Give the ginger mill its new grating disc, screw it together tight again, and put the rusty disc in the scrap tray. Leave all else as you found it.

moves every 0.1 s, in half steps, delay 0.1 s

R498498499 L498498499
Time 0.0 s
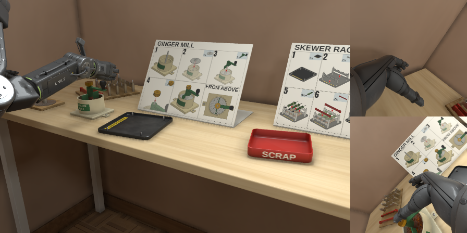C519 R430552547464518592592522531081t513490603i518589604m503590605r489590602l476588586e390547433 L316574621579533551551509415081t513510603i518411604m503411605r489410602l476412586e252568517

R498494499 L498494499
R498480499e500482500 L498480499e500482500
R498460499e500464500 L498460499e500464500
R498442499e500448500 L498442499e499448502
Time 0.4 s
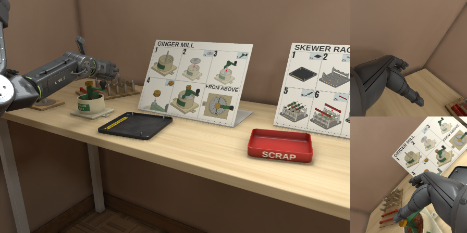C519 R430550547464518592592523531081t513490603i518589604m503590605r489590602l476588586e390547433 L316572621579533551551509415081t513510603i518411604m503411605r489410602l476412586e252568517

R498434499e500444500 L498436499e498442503
R498436499e500442500 L498438499e499442502
R498448499e498442499 L498450499e502444497
Re498456499 L498468499e502460497
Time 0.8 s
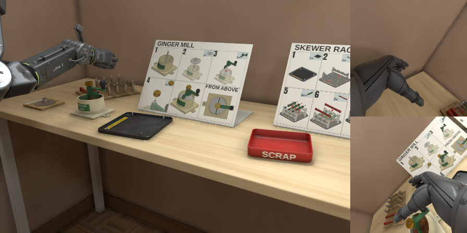C519 R430539547464518592592522531081t513490603i518589604m503590605r489590602l476588586e390536433 L316562621579533551551509415081t513510603i518411604m503411605r489410602l476412586e252557517

hold
hold
hold
hold
B499498500
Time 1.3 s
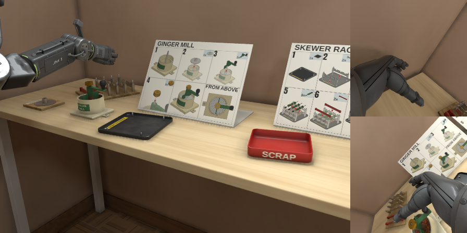C519 R430538547464518592592522531081t513490603i518589604m503590605r489590602l476588586e390533433 L316560621579533551551509415081t513510603i518411604m503411605r489410602l476412586e252554517

B497491499
R500498497 B494481497
B490470496
B487461494
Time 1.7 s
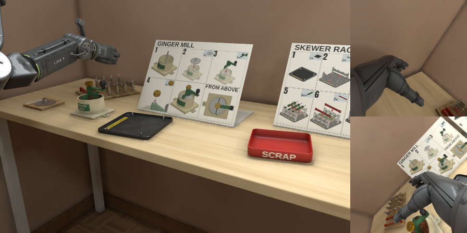C519 R434537544465519592593522531081t513490603i518589604m503590605r489590602l476588586e394533431 L321560619580533551551509414081t513510603i518411604m503411605r489410602l476412586e256554515

B484453493
B482447492
B481442492
B480439492
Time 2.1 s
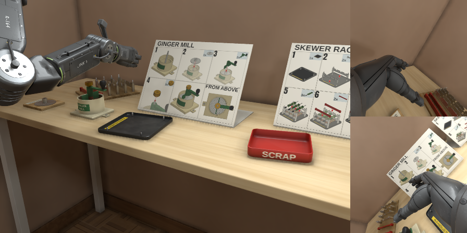C519 R456538531467518593593522529081t513490603i518589604m503590605r489590602l476588586e410533419 L344560608581533549549509413081t513510603i518411604m503411605r489410602l476412586e274554507

B479439492
B480440491
B481442491
B482446492
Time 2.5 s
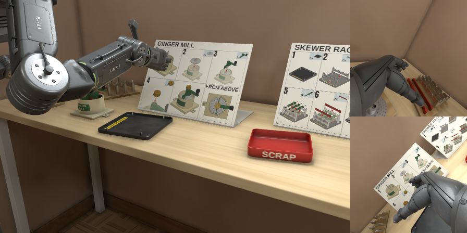C519 R485538512469518593594523526081t513490603i518589604m503590605r489590602l476588586e438533400 L375560592582533547546510412081t513510603i518411604m503411605r489410602l476412586e305554492

B484453494
B487461495
B490469496
B493479497
